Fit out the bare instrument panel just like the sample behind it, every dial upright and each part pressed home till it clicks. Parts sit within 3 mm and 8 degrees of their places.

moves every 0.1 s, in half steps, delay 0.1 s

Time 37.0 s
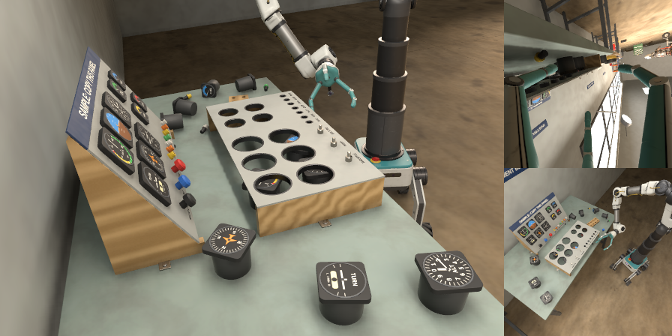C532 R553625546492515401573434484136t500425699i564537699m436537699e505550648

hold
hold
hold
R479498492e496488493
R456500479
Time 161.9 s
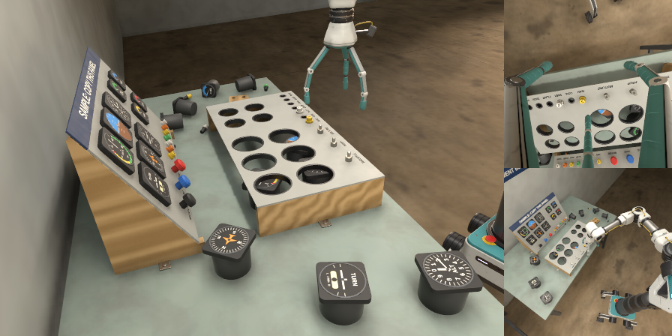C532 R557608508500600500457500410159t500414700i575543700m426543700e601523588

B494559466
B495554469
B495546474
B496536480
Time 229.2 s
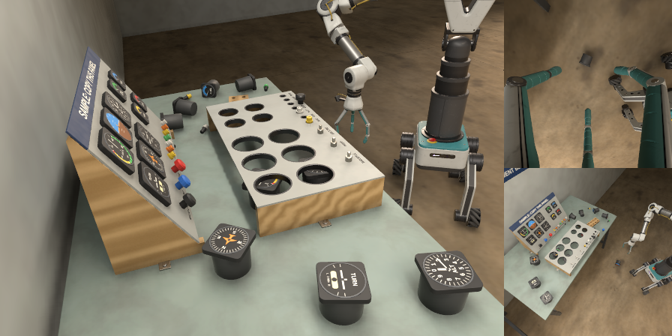C532 R597721654500600501596499529119t500434700i557533700m443533700e581594726

R502550501e493542490
R502550501e493542490
R501548502e491540490
R501552502e490544488
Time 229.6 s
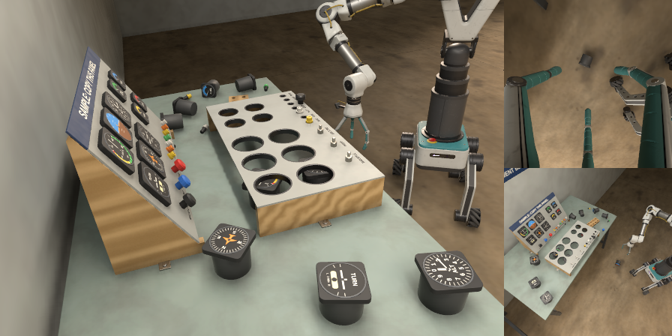C532 R597729654500600501596499529119t500434700i557533700m443533700e580600724

R501554502e490544486
R502558501e492548486
R502554501e492544486
R502548501e490540486
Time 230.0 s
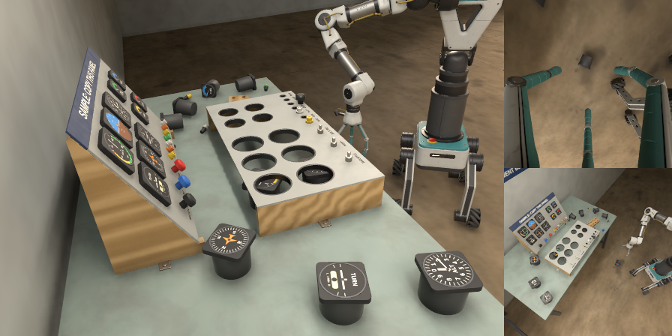C532 R597739654500600501596499529119t500434700i557533700m443533700e578608722

R502550501e489540484
R502554501e489542483
R502554499e488542481
R500554500e487542479
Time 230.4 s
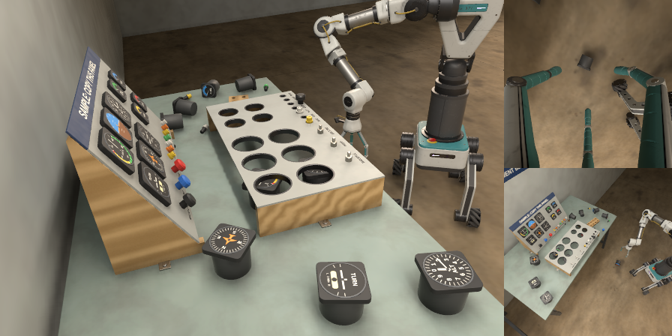C532 R597748654500600501596499529119t500434700i557533700m443533700e577614720

R500554500e487540477
R502550499e487538477
R501542498e486530475
R501534498498500501500e487524477
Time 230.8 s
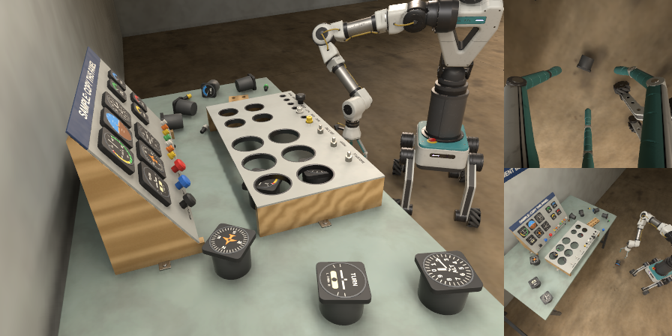C532 R597756654500600501596499529119t500434700i557533700m443533700e574620716

R501526498e489518483
R499518498e492512488
hold
hold
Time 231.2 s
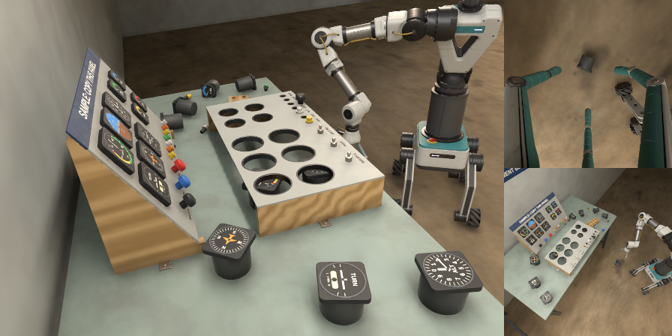C532 R596760653500600500596500529119t500434700i557533700m443533700e573621713

R502500501
hold
hold
hold
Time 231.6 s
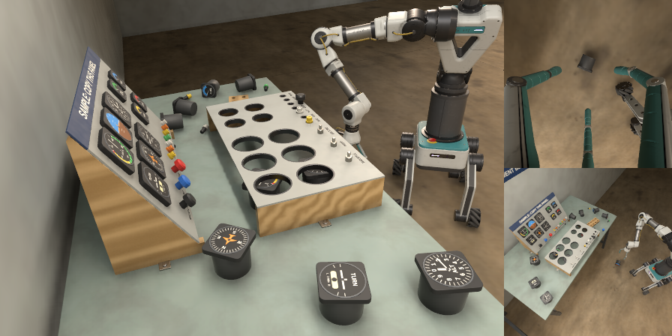C532 R596760653500600500596500529119t500434700i557533700m443533700e573622713

R501502502
R502514506e499516496
R504532507502500499500e494528487
R505552509e492542479
R504564505e491552476
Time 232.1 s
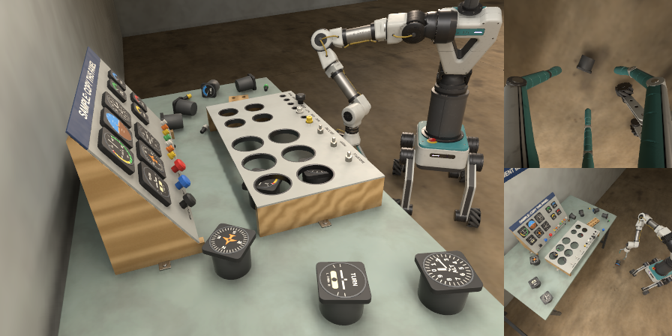C532 R597765654500600501596499529119t500434700i557533700m443533700e572625712

R502566501e491554476
R502560499e490550474
R499546496498500501500e487536470
R498526494496500501500e485516469
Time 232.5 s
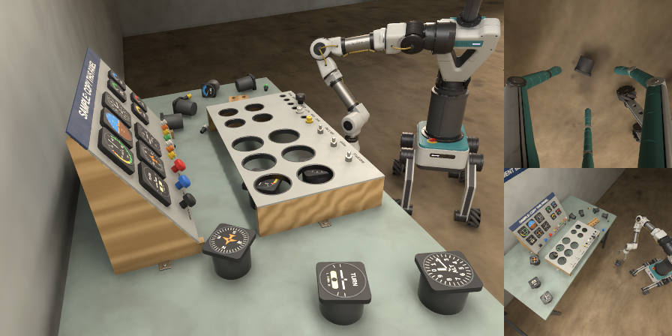C532 R597775654501600501596499529119t500434700i557533700m443533700e570633708

R498510494e489506478
hold
hold
hold
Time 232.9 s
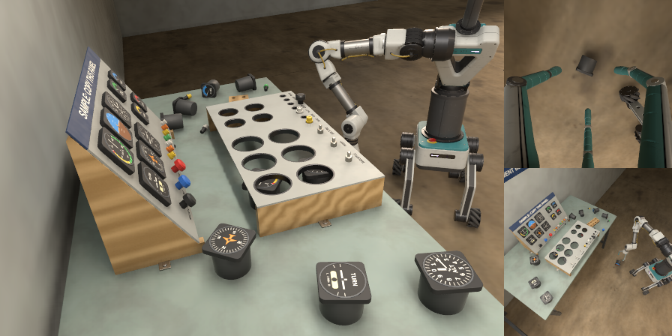C532 R596776653500600500596500529119t500434700i557533700m443533700e569632704

hold
R505512496505516509500
R509526489510532520500t500501500
R515542479515550531500t500504500i495497500m505497500e555670544
R515552473518560539500t500501500i499500500m501500500e573700529
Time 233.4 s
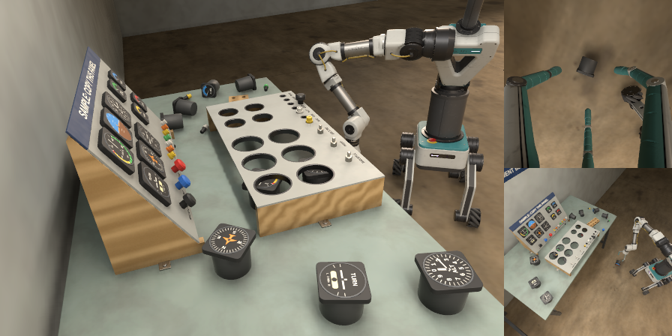C532 R596779652494600503598505519118t500434700i557533700m443533700e573645709

R518556468519566542500t500504500i494497500m506497500e589712505
R517558466519568544500t500499500i502501500m498501500
R517560466519570544500
R515560466521570544500t500499500i503501500m497501500
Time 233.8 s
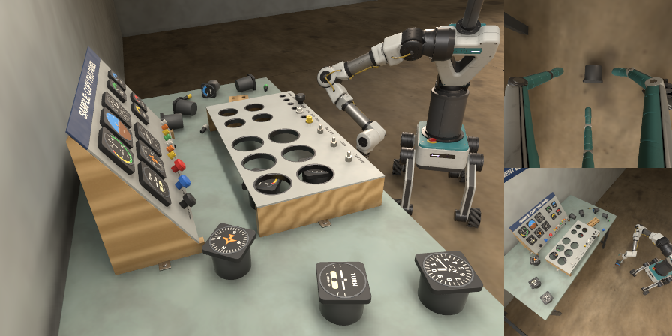C532 R597788648476595519595527484112t500437700i554531700m446531700e587678708

R515560466521568544500
R515560466521568544500m501500500
R515560464519568544500t500504500i494497500m505497500
R513560467519566542500t500500499i499500500m501500500
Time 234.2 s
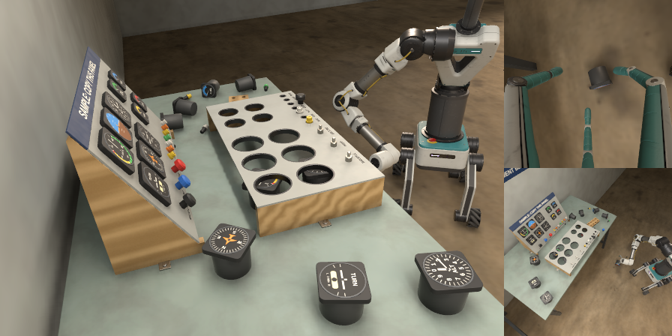C532 R599798644466585541573551455114t500436700i555532700m445532700e605701693

R512554469518560539500t500499500i501501500
R508550477516552533500t500499500i502501500
R505556482513544530500
R502566491509538524500
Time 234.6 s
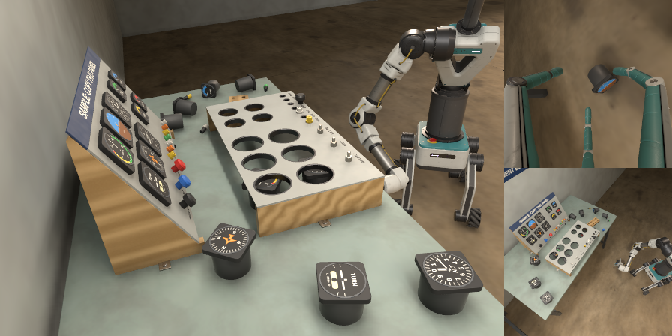C532 R600807641467572561543569442113t500437700i554531700m446531700e619711675

R500572500507526517500
R498570507503514510500
R497552509
R498532507
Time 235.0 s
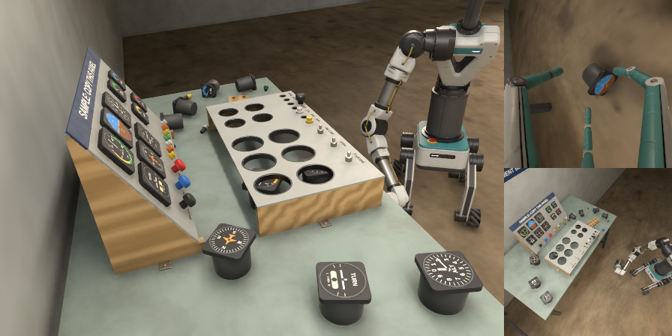C532 R601818641470566568528575440113t500437700i554531700m446532700e627714664

R497514505
hold
hold
hold
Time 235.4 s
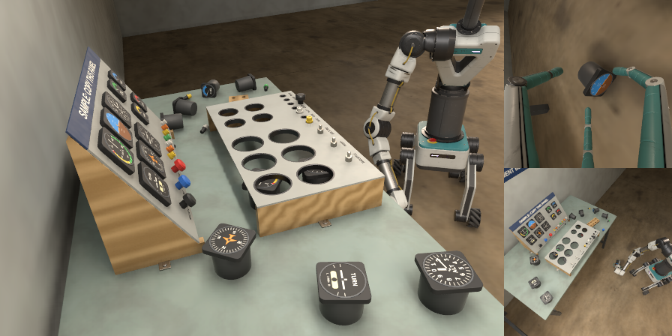C532 R600821641470567568527575439113t500437700i554531700m446532700e628714663

hold
hold
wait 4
R496520516
R493540531
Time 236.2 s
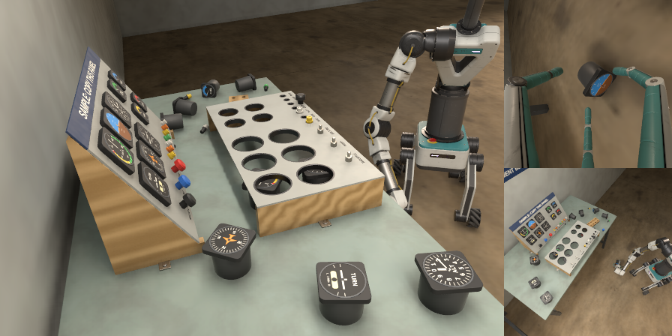C532 R600822642470567568527574439113t500437700i554531700m446532700e628714663

R488556543
R485556542t500503500i498499500m502499500
R486540531t500508500i493496500m506496500
R491522519t500512500i490494500m510494500
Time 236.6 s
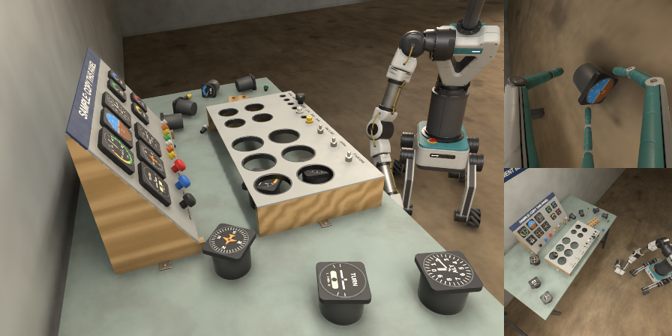C532 R598831648470567568527575439106t500441700i552530700m448530700e631715660

Rt500512500i490494500m510494500
Rt500512500i490494500m499500500
Rt500512500i500501500
Rt500504499i492496499m509496499
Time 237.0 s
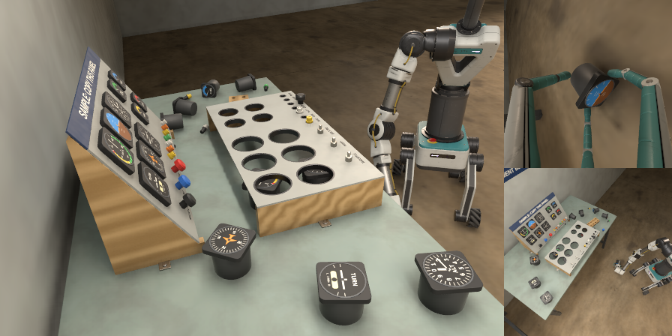C532 R597832649470567568528574439087t500458700i545525700m451527700e632715660

Rt500509498i480489497m524488497
R501496504498500499500t500518495i466481493m536480493
R500492513486500494500t500520495i463481491m538480492e476500559
R493484525471500488500t500512497i463486492e454494620
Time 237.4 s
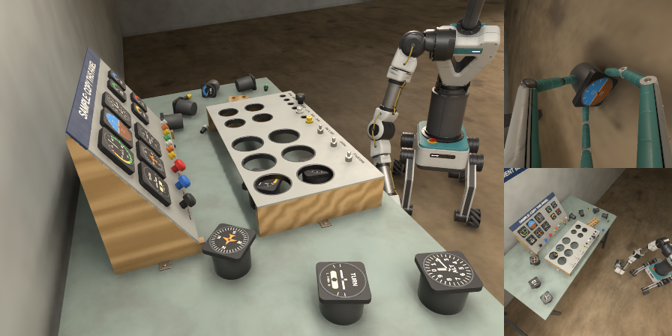C532 R597832649470569567528573438071t500471696i544518699m454520699e630715663

R485476540457500481500t500509498m539486492e431478677
R475472551443500475500
R472474560435500471500
R471478563431500470500t500510498i463489492m538487493
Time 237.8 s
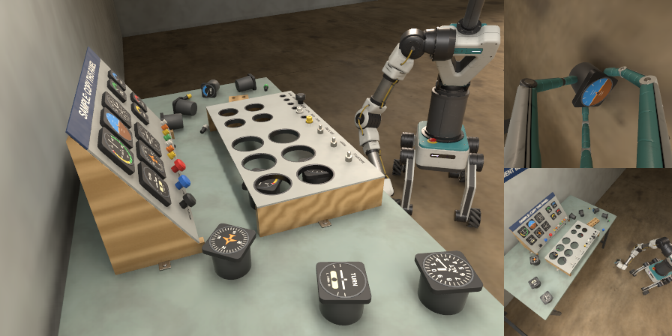C532 R595830655480587545536549421071t500470696i544517699m454519699e618709693

R471484565430500468500
R472492562430500468500
R474498560435500471500i463490493
R477502555441500476500
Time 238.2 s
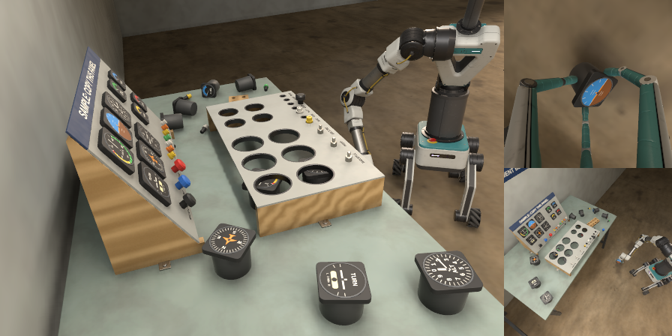C532 R592829663496599509541510409071t500470696i544517699m454519699e608692720

R476504553457502481500i462490493m539488493
R474506553472502490500i462491493
R474510553
R476514553t500507498i467492494m532487494
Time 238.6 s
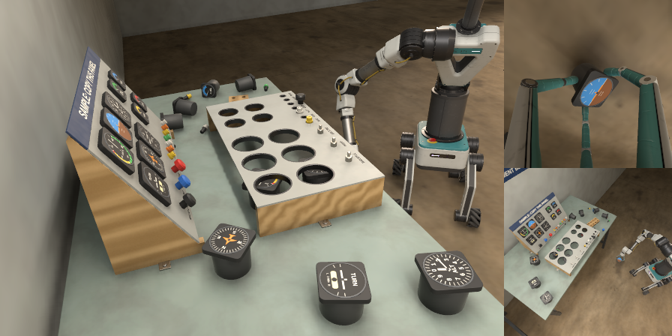C532 R588830670505599490540489409069t500473696i544517699m454519699e605683728

R481512543t500501500i486497499m514496499
Rt500497500i501500500m500501500
Rt500497500i501501500m500502500
Rt500497500i501501500m499502500
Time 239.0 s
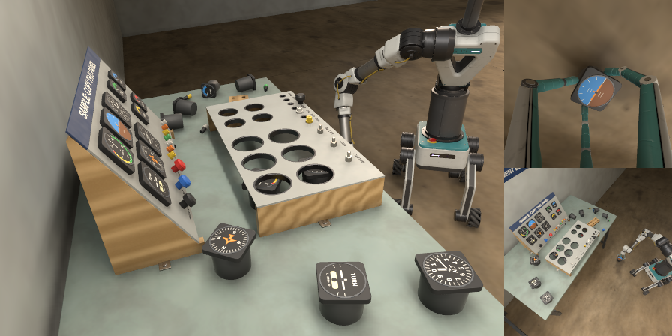C532 R586832675505599489540488409073t500471696i546517699m452519699e604682728

Rt500497501i501501500m499502500
Rt500494501i502502500m497503500
Rt500482502i506509500m494507500
Rt500476502i509512500m491511500
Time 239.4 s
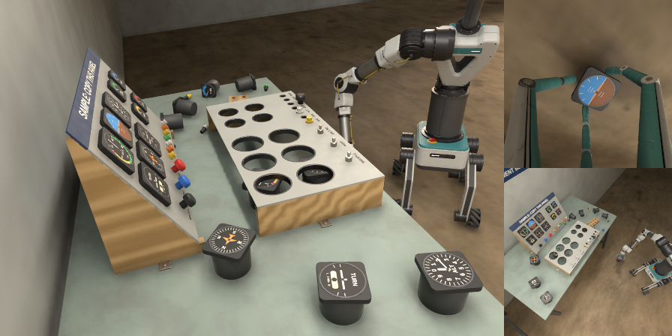C532 R586832675505599489540488409086t500461697i549521699m449523699e604682728

Rt500478502i509511500m491510500
Ri504505500m496506500
Ri499502500m500501500
Ri497500500m503499500
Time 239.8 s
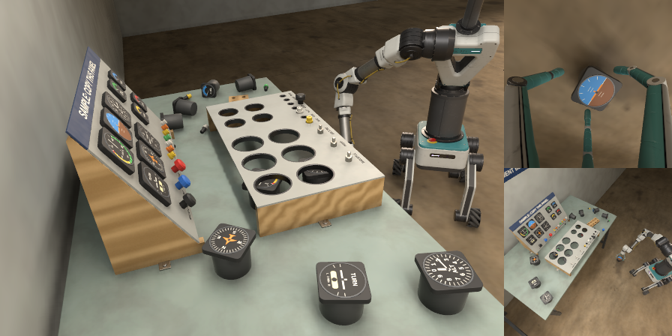C532 R586832675505599489540488409113t500439699i555532699m443532699e604682728

Rt500499500m504498500
R502496499
R502494499
R501492502m501500500
R501476502
R499456502500498500500
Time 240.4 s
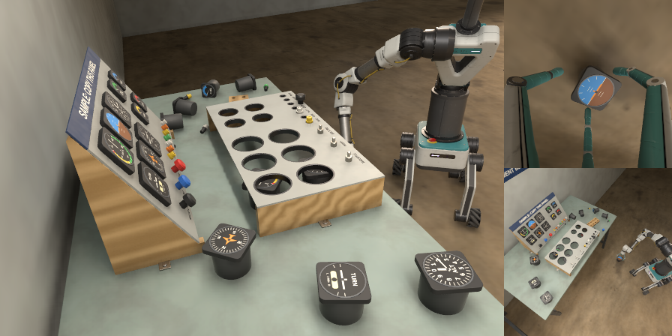C532 R586831675505599489540488409112t500438699i554531699m446531699e604682729

R502450499501484502500
R502460493503468503500t500499500i501500500
R506478486506448505500m500500501
R506490479508432506500t500499500
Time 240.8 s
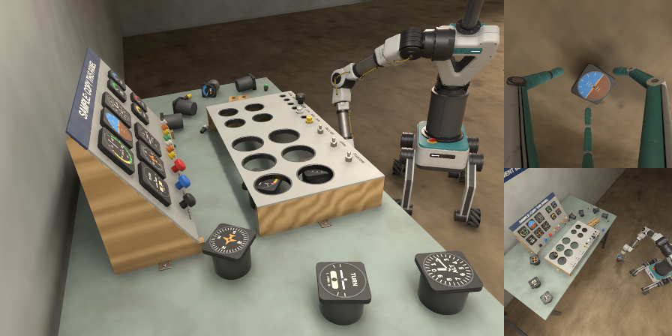C532 R586825674505600491553490416113t500437699i555531699m446531699e599676729

R505496476509422508500t500498500i501501500m499501500
R507500475509420510500
R506500477507426508500i501501500m498501500
R507500481507436508500t500499500m499500500
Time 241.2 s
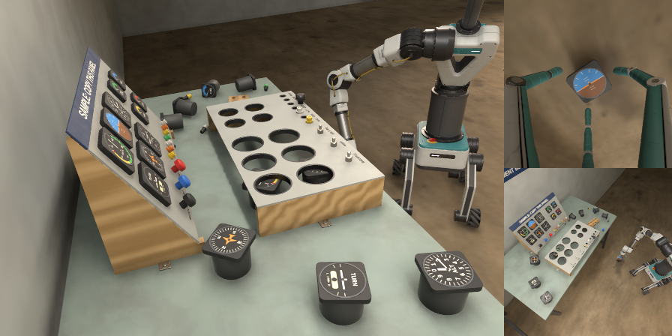C532 R587825671502600498584497446115t500436699i555532699m444532699e594676723

R505498488506454505500
R504498493503474503500
hold
R502498499500496500500
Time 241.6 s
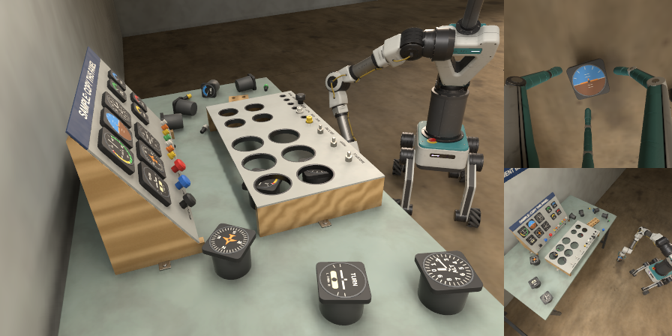C532 R587825669500600500593500464116t500435699i556532699m444532699e592676720

R502498499500498500500
hold
hold
R497518509
R492534517500498500500t500503500i497498500m503499500
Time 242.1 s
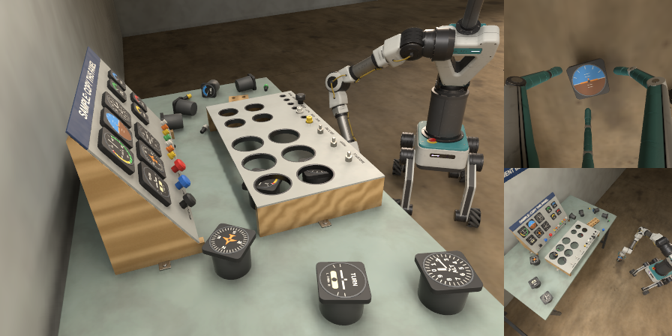C532 R587826669500600500593500464116t500435699i556532699m444532699e593676720

R492536517t500509500i492495500m507496500
R497524509t500512500i489494500m511494500
Rt500512500i489494500m511494500
Rt500512500i489494500m510494500
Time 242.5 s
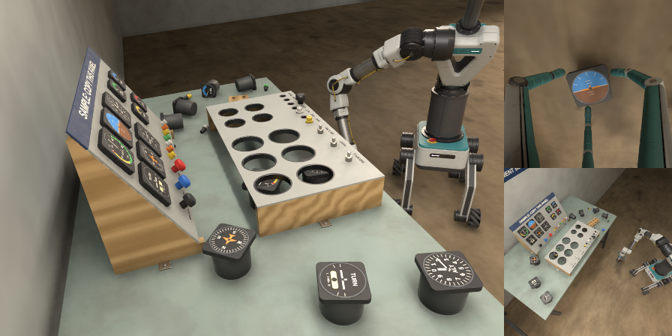C532 R586831671500600500594500465095t500446699i546527699m453528699e595680719

Rt500505500i494496500m506496500
Rt500515499i480488498m520488498
Rt500526496i467480494m534480494
R500494500t500530495i463478492m538477492
R500470500
R502438499i465478492e478456517
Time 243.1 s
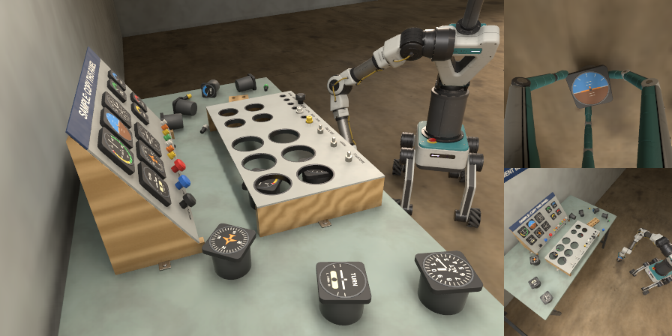C532 R586831672500600500594500465089t500450699i543526699m455528699e594679719

R499406498m537476492
R500382500
R500374500
R500370500
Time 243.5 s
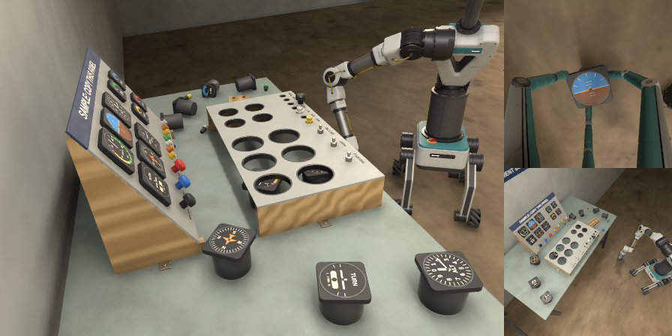C532 R586815672500600500594500465089t500450699i543525699m455528699e587665723

R502372499
R502374499i465479492m536475492
R504382499500500500500e424362420
R505394496e420356369
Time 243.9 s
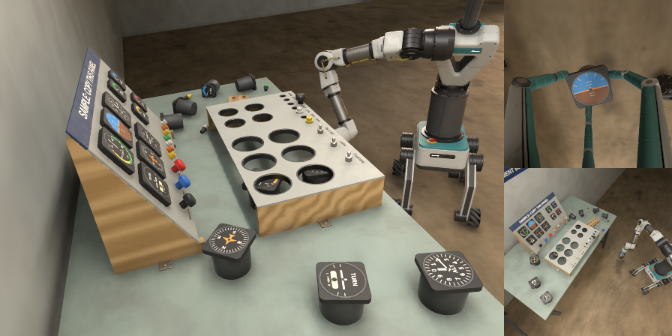C532 R585795672499600500594501465089t500450699i543526699m455528699e576643717

R509398495499498498500e427362336
R508392500e447360342
R504382505
R498382509501502498500
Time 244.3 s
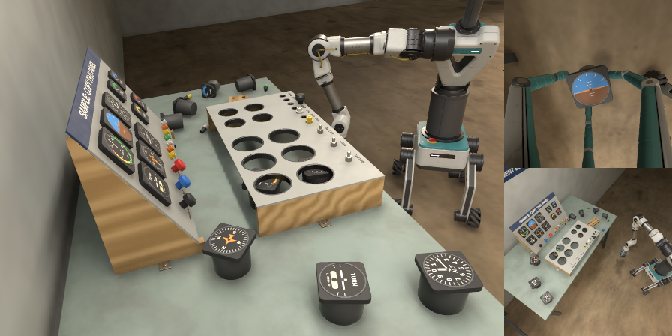C532 R586779670499600499594500466089t500450699i543526699m455528699e566620693

R498400509
R498434507502502499500m536474492
hold
hold
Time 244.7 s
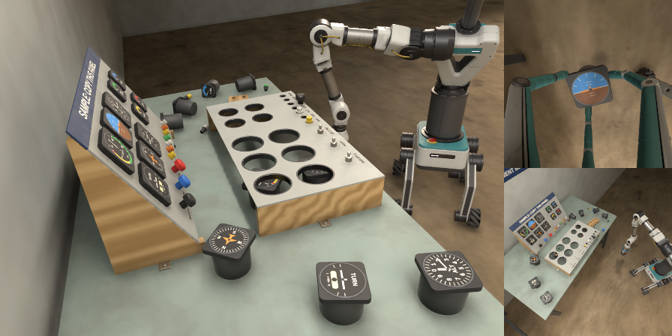C532 R586767671500600500594500465089t500450699i543526699m454527699e567606688

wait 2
R502494501
R502490499
R501482498e502492506
R499474498498500501500e503482510
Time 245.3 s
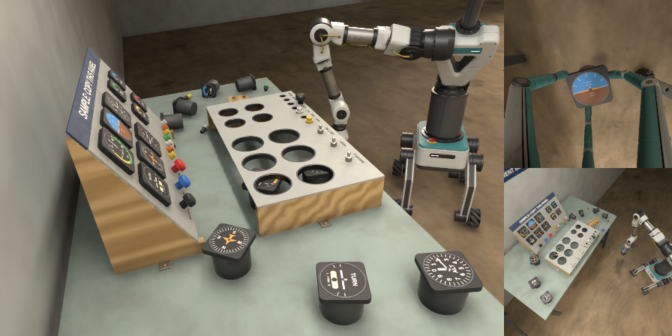C532 R586766671500600500594500465089t500449699i542526699m454527699e567605687

R499464498e504474513
R502456499e504466513
R502448499498500501500e506458513
R502440499e506448515
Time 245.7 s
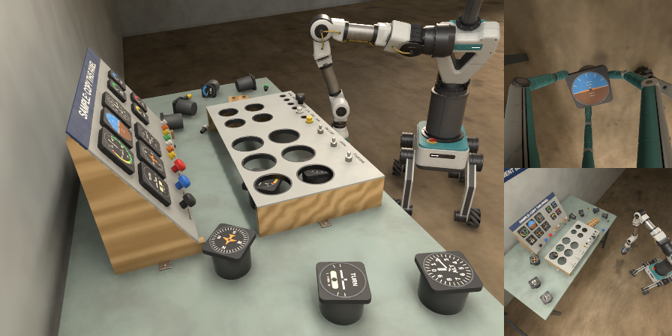C532 R586761670500600500594500465089t500449699i542526699m454527699e568599690

R500434500e508442512
R500424500e510434512
R501424502e510432512
R502426501m536473492e509436510
